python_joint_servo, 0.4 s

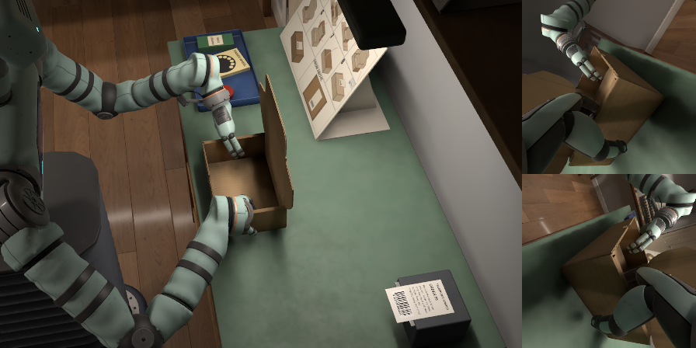R joints 43 45 -36 107 82 -70 -24, 515 -112 828, 39 -1 -92, 7 100 2, 32, tips 12 20 104, 19 70 106, 4 59 105. L joints 33 19 -7 104 86 -103 -28, 516 114 834, 32 -7 -94, -8 99 -11, 26, tips 13 -21 105, 18 -59 105, 3 -58 105. Torso joints 206. Base. Camera 363 -1068 2095, 12 65 -75, 98 -19 -1
right.servo_j([0.749, 0.781, -0.624, 1.873, 1.427, -1.218, -0.416])
right.gripper.move(0.032)
right.move_thumb(0.012, 0.020, 0.104)
right.move_index(0.019, 0.070, 0.106)
right.move_middle(0.004, 0.059, 0.105)
left.servo_j([0.581, 0.325, -0.118, 1.813, 1.499, -1.790, -0.493])
left.gripper.move(0.026)
left.move_thumb(0.013, -0.021, 0.105)
left.move_index(0.018, -0.059, 0.105)
left.move_middle(0.003, -0.058, 0.105)
torso.move(0.206)
base.move(0.000, 0.000, 0.000)

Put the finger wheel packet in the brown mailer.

right.servo_j([0.896, 0.856, -0.612, 1.795, 1.814, -1.355, -0.259])
right.gripper.move(0.034)
right.move_thumb(0.012, 0.017, 0.104)
right.move_index(0.017, 0.063, 0.105)
right.move_middle(0.004, 0.062, 0.105)
left.servo_j([0.766, 0.484, -0.148, 1.755, 1.855, -1.987, -0.064])
left.gripper.move(0.034)
left.move_thumb(0.013, -0.016, 0.105)
left.move_index(0.018, -0.063, 0.105)
left.move_middle(0.004, -0.063, 0.105)
